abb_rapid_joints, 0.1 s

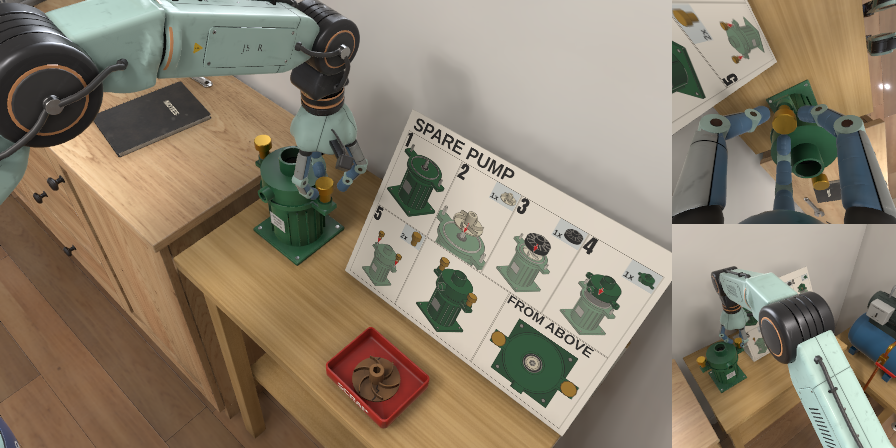R joints -7 43 61 -1 68 -130, 613 74 957, -1 0 -100, -73 68 1, 37, tips 0 -27 146, 23 14 147, -23 13 147. Torso joints 257. Camera 274 -511 1625, 34 56 -75, 84 -54 -2
MoveAbsJ [-6.8,42.6,60.9,-1.1,68.4,-129.6], vmax, fine, tool0;
g_MoveTo 37.1;
Set_thumb [0.0,-26.8,146.2];
Set_index [23.0,13.5,147.0];
Set_middle [-22.8,12.9,146.7];
Set_torso [256.7];

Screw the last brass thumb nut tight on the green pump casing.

MoveAbsJ [-6.8,42.6,61.1,-1.2,68.1,-156.3], vmax, fine, tool0;
g_MoveTo 34.7;
Set_thumb [0.0,-24.9,146.7];
Set_index [20.4,12.0,147.0];
Set_middle [-20.3,12.0,146.6];
